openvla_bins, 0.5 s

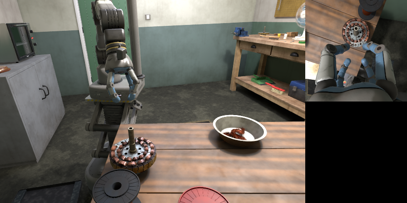R -85 -12 546, 15 99 0, -86 13 49, 44, tips 0 -29 123, 29 0 123, 0 29 123, -29 0 123. Camera 406, -4 -91 -41

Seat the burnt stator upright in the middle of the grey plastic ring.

done
